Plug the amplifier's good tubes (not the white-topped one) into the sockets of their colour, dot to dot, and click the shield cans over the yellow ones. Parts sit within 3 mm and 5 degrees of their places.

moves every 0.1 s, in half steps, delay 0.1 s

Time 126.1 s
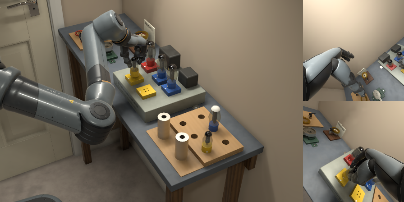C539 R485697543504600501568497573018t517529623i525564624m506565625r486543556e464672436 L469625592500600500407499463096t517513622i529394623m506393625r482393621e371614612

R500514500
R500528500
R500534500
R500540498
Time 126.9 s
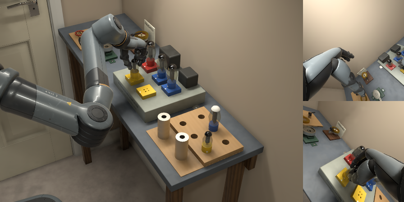C539 R485699543506600502568495573019t517529622i525564624m506565624r486543556e463673435 L468625592500600500407500463096t517513622i529394623m506393625r482393621e371614612

R500504500
R500496498
R500494500
R500492500
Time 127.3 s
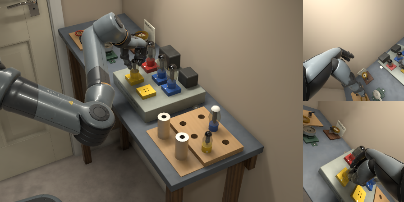C539 R485699543504600501568497573019t517529623i525564624m506565624r486543556e463673436 L469625592499600500407499463096t517513622i529394623m506393625r482393621e371614612

hold
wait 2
R500496500
R500500500t502519494i499490497m500491496
Rt501507498i500497499m500497499
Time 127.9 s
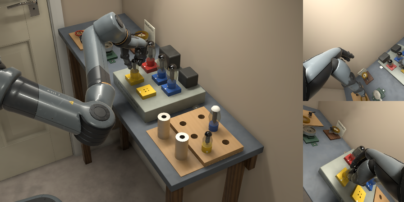C539 R485699543504600501568497573019t517529623i525564624m506564624r486543556e463673436 L469625592499600500407499463096t517513622i529394623m506393625r482393621e371614612

Rt500499500i500501500m500501500
R500502500t500499500i500501500m500502500
Rt500499500i500502500m500502500
Rt500498500i500502500m500503500
Rt500497500i500504500m500503500
Ri500503500
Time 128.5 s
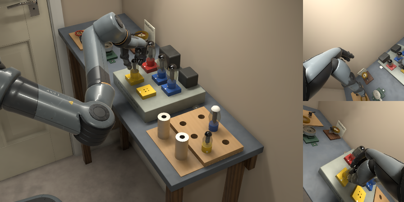C539 R485699543504600501568497573025t517526623i525567625m506568625r486543556e463673436 L469625592500600500407499463096t517513622i529394623m506393625r482393621e371614612

R500500500r500499502
Rm500501500r500498506
Rr500497507
Rr500498506
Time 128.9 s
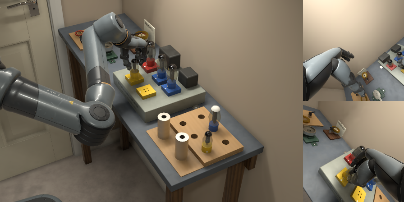C539 R485699543504600501568497573029t517524623i526569625m506570625r487541560e463673436 L469625592500600500407499463096t517513622i529394623m506393625r482393621e371614612

Rr500500505
R500496500t500498501i500502500m500502500r500500503
R500474500
R502452496r500500501
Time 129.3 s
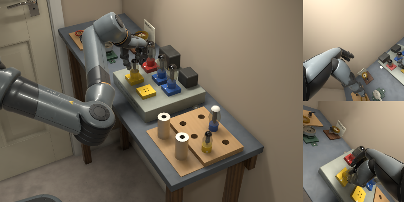C539 R485698543504600501568497573031t517523623i526570625m506571625r487540566e463673436 L469625592500600500407499463096t517513622i529394623m506393625r482393621e371614612

R516446476500494500500e510470480
R532456452500488502500e506468452
R549478432500482502500
R557502420500480502500
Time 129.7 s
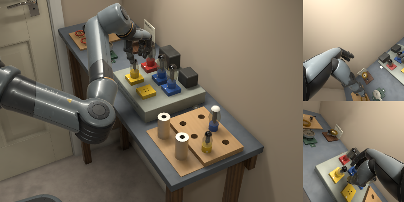C539 R490688536503600501564497577033t516522624i526571625m506572625r487540567e465667431 L469625593500600500407499463096t517513622i529394623m506393625r482393621e371614612

R561512417500478502500
R561512419500478502500
R561512420498480500500
R561512418498480500500
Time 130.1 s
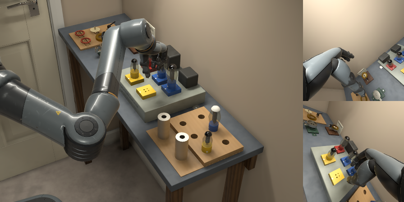C539 R502690518502600501551498586033t516522624i526571625m506572625r487540567e461664415 L469625592500600500407499463096t517513622i529394623m506393625r482393621e371614612

R561510418500478502500
R561510418500478502500
R561512418500478500500
R561512418498478500500
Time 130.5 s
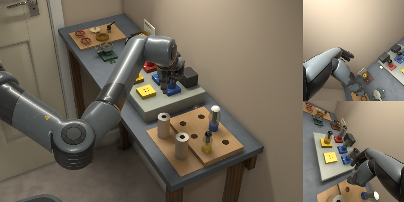C539 R515693500501600501537498593033t516522624i526571625m506572625r487540567e457661406 L469625592500600500407499463096t517513622i529394623m506393625r482393621e371614612

R561512418498480500500
R561510418498480500500
R561512418498478502500
R563510421500478500500
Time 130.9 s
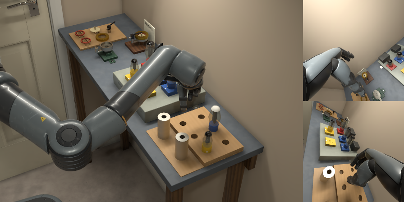C539 R528695482501600501522499598033t516522624i526571625m506572625r487540567e456659403 L469625592500600500407500463096t517513622i529394623m506393625r482393621e371614612

R559510424500480500500
R553508432498482500500
R536508448498486500500
R524504466498490500500
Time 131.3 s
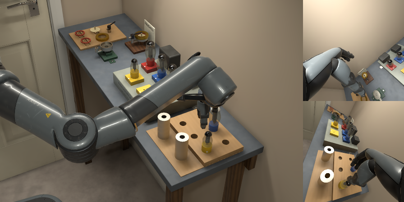C539 R539698466500600501508499600033t516522624i526571625m506572625r487540567e459658408 L469625592500600500407500463096t517513622i529394623m506393625r482393621e371614612

R516502480
R510502488498498498500
R504500494
R500500498500500500500
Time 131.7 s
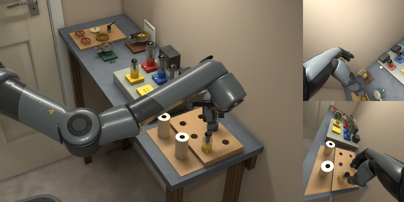C539 R542698462500600500504500600033t516522624i526571625m506572625r487540567e461657411 L469625592500600500407499463096t517513622i529394623m506393625r482393621e371614612

hold
hold
R500500500
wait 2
R500516500
R502534500e500506502
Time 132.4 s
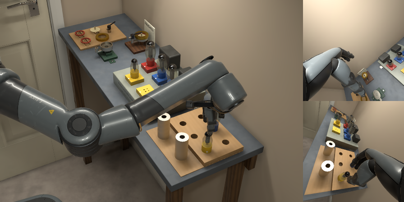C539 R542698462500600500504500600033t516522624i526571625m506572625r487540567e461657411 L469625592500600500407499463096t517513622i529394623m506393625r482393621e371614612

R502544500
R502540500t500502500i500498500m500498500
R498538500t501506499m500498499
R500530500t500502500m500498500
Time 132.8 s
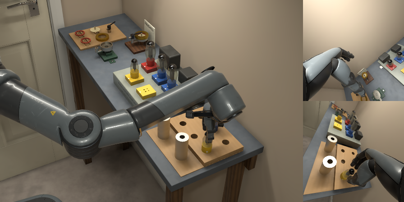C539 R542707462500600500504500600032t517523624i526571625m506571625r487540567e461660412 L469625592499600500407499463096t517513622i529394623m506393625r482393621e371614612

R500518500
hold
hold
Rt500503500i500497500m500497500
Rt500506500i500495500m500495500
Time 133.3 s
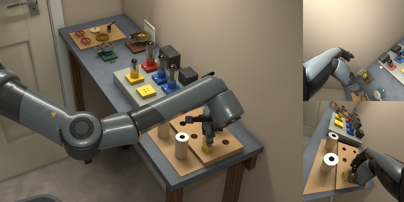C539 R542711462500600500504500600029t517524624i526569625m506570625r487540567e461661413 L469625592500600500407499463096t517513622i529394623m506393625r482393621e371614612

Rm500495500
Rt500501500m500495500
Ri500500499m500495500
Rt501507498i500497499m500498499
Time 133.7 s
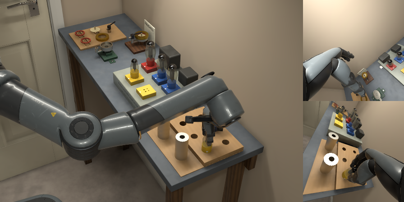C539 R542711462500600500504500600022t516527624i525567625m506565625r487540567e461661412 L469625592500600500407499463096t517513622i529394623m506393625r482393621e371614612

Rt502518495i499493498m500495497r500500498
Rt502523493i499490498m500493496r500500497
Rt502520494
Ri499489497m500491496r500500497
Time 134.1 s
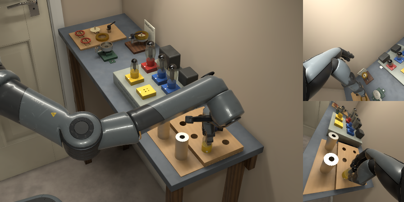C539 R542711462500600500504500600019t517529623i525566625m506564624r487540565e461661412 L469625592500600500407499463096t517513622i529394623m506393625r482393621e371614612

Rt502518495r500500497
hold
Rr500500497
R500498500
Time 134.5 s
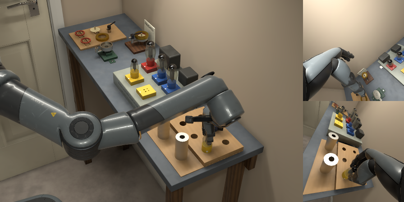C539 R542711462500600500504500600019t516529624i525566625m506564624r487540562e461661412 L469625592500600500407499463096t517513622i529394623m506393625r482393621e371614612

R500482500
R500466500r500501497
R498458500
R498462500
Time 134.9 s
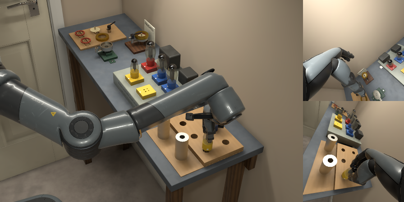C539 R543707462500600500504500600019t516529624i525566625m506564624r487541559e461660412 L469625592499600500407499463096t517513622i529394623m506393625r482393621e371614612

R500476498
R500490500r500502499
hold
hold
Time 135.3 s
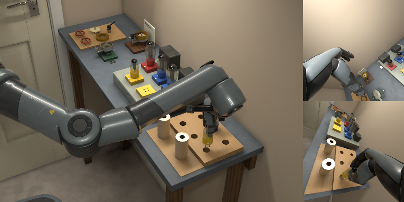C539 R542702462500600500504500600019t516529624i525566625m506564624r486542556e461658411 L469625592500600500407499463096t517513622i529394623m506393625r482393621e371614612

R484496520500510500500
R466490542500520500500
R450484558500530500500
R439480570502536500500t503521493i499488497m500490496e472496454
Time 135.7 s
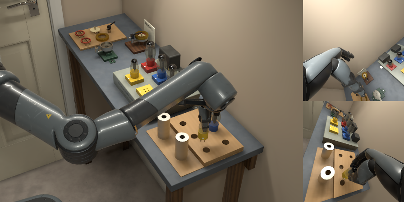C539 R538700468500600500514500599019t516529624i525566625m506564624r486543556e459659408 L469625592499600500407499463096t517513622i529394623m506393625r482393621e371614612

R433480575502538500500t503523492i499487496m500489495e476488460
R433480575502538502500t503526491i499486496m500488495
R435480577504538502500
R437480577504540500500
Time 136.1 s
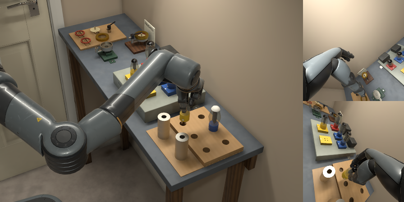C539 R525696484500600501541499591018t516530623i525566625m506564624r486543556e454658400 L469625592499600500407499463096t517513622i529394623m506393625r482393621e371614612

R437478575502540500500t504525491
R437478575502540500500
R437478577502540500500
R439480576502538500500
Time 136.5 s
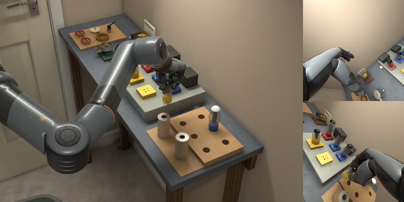C539 R512691501501600502565497576018t516530623i525566625m506564625r486543556e454659401 L469625592499600500407499463096t517513622i529394623m506393625r482393621e371614612

R441480574502536500500
R445482568502536498500
R454486556502530498500
R464496542502522500500
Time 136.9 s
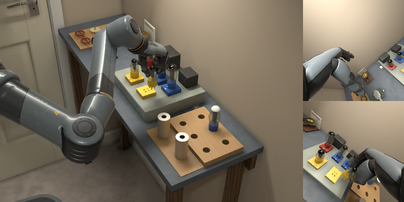C539 R500687517503600503583496556018t516530623i525566625m506564625r486543556e460664413 L469625592499600500407499463096t517513622i529394623m506393625r482393621e371614612

R478510526500514500500
R488520514500508500500
R496522506
R500520502
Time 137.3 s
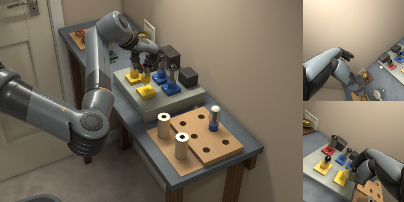C539 R495690522503600503588496548018t516530623i525566625m506564625r486543556e462667421 L469625592500600500407499463096t517513622i529394623m506393625r482393621e371614612

R500514500
R500510500
R500506500
hold
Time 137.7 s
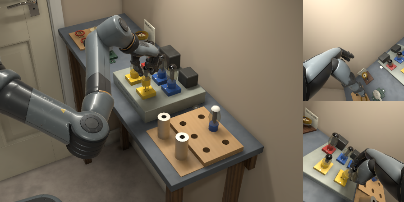C539 R496693522503600503588496548018t516530623i525566625m506564625r486543556e461668421 L469625592500600500407499463096t517513622i529394623m506393625r482393621e371614612

hold
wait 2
R498502500500500498500
R498506500
R500508498500502498500
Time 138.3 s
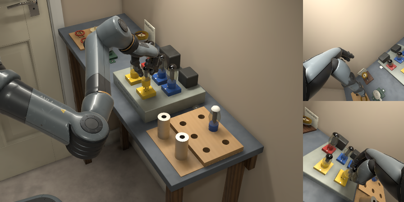C539 R495693522504600503588495548018t516530623i525566625m506564625r486543556e461668421 L469625592500600500407499463096t517513622i529394623m506393625r482393621e371614612

R500508498
R500508500
R500510502
R500512500
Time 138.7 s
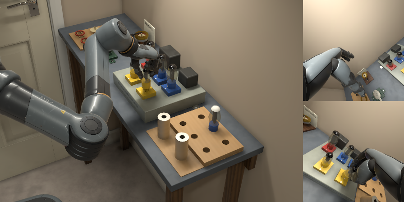C539 R496695522505600503588494547018t516530623i525566625m506564625r486543556e461669420 L469625592500600500407499463096t517513622i529394623m506393625r482393621e371614612

R500512500
hold
hold
hold
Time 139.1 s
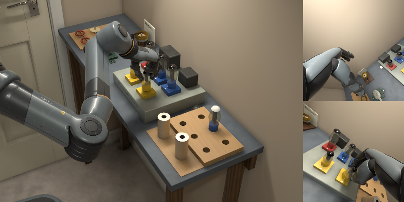C539 R496697522505600503588494547018t516530623i525566625m506564625r486543556e460670420 L469625592500600500407499463096t517513622i529394623m506393625r482393621e371614612

R498514500
R498528500
R500534500
R500540498
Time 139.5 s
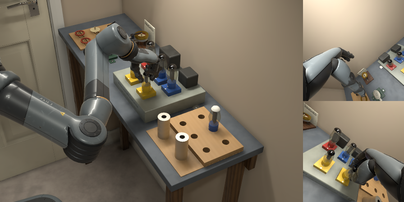C539 R496699522506600504588493547018t516530623i525566625m506564625r486543556e460671420 L469625592500600500407500463096t517513622i529394623m506393625r482393621e371614612

R500540500
R500538500498500504500
R500528500
R500516500
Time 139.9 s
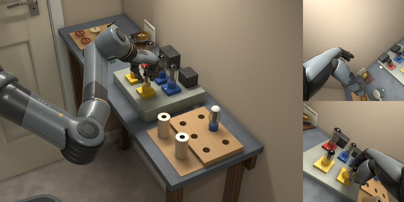C539 R496699522507600505588492547018t516531623i525567625m506565624r486543556e459672420 L468625592500600500407500463096t517513622i529394623m506393625r482393621e371614612

R500504500
R500496500
R500494500
R498492500
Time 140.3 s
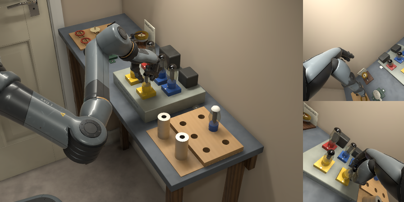C539 R496699522505600504588494547018t516531623i525567625m506565625r486543556e460671420 L469625592499600500407499463096t517513622i529394623m506393625r482393621e371614612

hold
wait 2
R498498500
R500500500t503519494i499489497m500491496
Rt501507498i500496499m500497499
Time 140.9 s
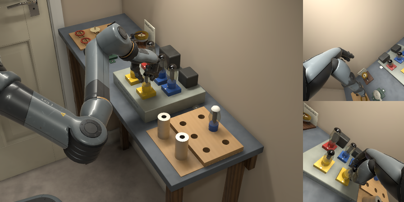C539 R496699522505600504588494547018t516530623i525566625m506564625r486543556e460671420 L469625592499600500407499463096t517513622i529394623m506393625r482393621e371614612

Rt500499500i500501500m500501500
R500502500t500499500i500501500m500502500
Rt500499500i500502500m500502500
Rt500498500i500502500m500503500
Rt500497500i500503500m500503500
hold
